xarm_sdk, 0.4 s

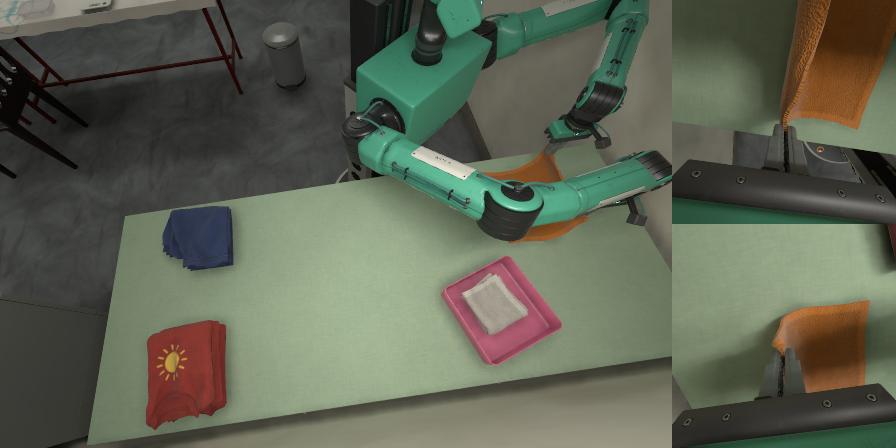R 619 99 129, -1 -1 -100, -58 -82 1, 4. L 439 224 131, 0 1 -100, -58 -82 0, 3. Base. Camera 450 -642 947, -34 23 -91, 68 73 -6
right.set_servo_cartesian([618.8, 98.9, 128.7, 179.4, 0.0, -35.2])
right.set_gripper_position(31)
left.set_servo_cartesian([439.3, 223.6, 131.4, -179.8, 0.3, -35.3])
left.set_gripper_position(22)
base.move(0.0, 0.0, 0.0)

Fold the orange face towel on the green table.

right.set_servo_cartesian([602.5, 77.3, 124.8, 182.9, 0.1, -35.2])
right.set_gripper_position(0)
left.set_servo_cartesian([424.4, 201.8, 126.6, -176.6, -0.2, -35.9])
left.set_gripper_position(0)
base.move(0.1, 0.1, 0.0)
